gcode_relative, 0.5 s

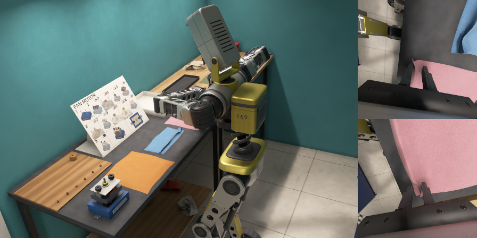R 269 -385 13, 2 0 -100, 100 -3 2, 23. L 271 -189 13, 2 0 -100, 100 -3 2, 24. Base. Camera -476 1312 970, 44 -76 -47, -88 -47 -7

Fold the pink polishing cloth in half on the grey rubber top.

T1 G91 G1 X7.5 Y0.2 Z0.2 A-0.1 B0.3 C0.0 S11.9
T2 G91 G1 X7.8 Y0.0 Z1.2 A0.0 B0.0 C0.0 S11.5
